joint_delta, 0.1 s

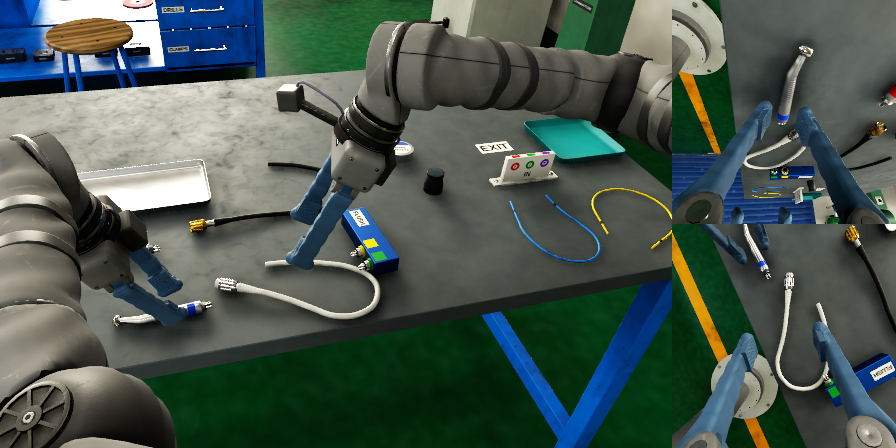R joints 70 45 -65 115 100 -100 59, 551 -139 125, 34 24 -91, 60 -80 1, 70. L joints 78 4 -77 35 -112 100 -130, 666 -5 39, -15 -41 -90, 81 -58 12, 30. Camera 206 290 588, 44 -64 -63, -80 -60 4

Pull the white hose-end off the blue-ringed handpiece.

R506506500506513494504500 L529569500627504538557521
